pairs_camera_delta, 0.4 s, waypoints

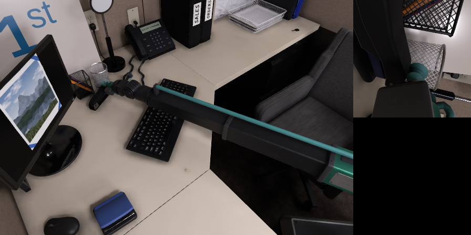R -353 -158 1174, -84 -19 52, -37 -51 -78, 40. Camera 1563, 0 -67 -74

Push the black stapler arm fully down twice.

position x=+5 y=-12 z=-17 rotation rx=-0.3 ry=+0.3 rz=-0.1
